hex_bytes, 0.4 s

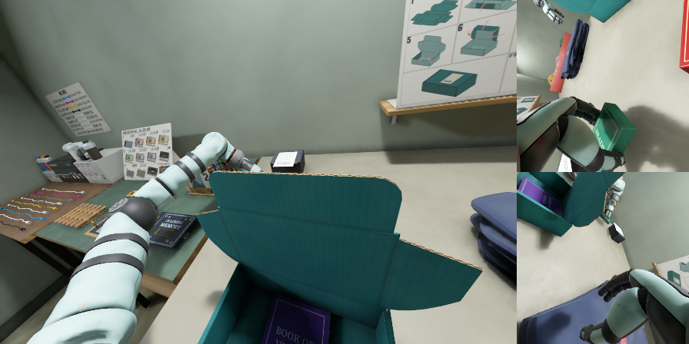R 342 224 -22, 16 98 6, -34 0 94, 48, tips 12 9 105, 18 69 105, 4 69 105. L -67 345 507, 21 93 31, -83 0 56, 48, tips 13 -11 104, 18 -72 105, 3 -72 105. Base. Head 37 13. Camera 1195, -11 50 86, 98 22 0

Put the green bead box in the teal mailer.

8008008008008008006788008008008008008008008008007FE73F44F800800800969800800800800800800800800800800800800800800
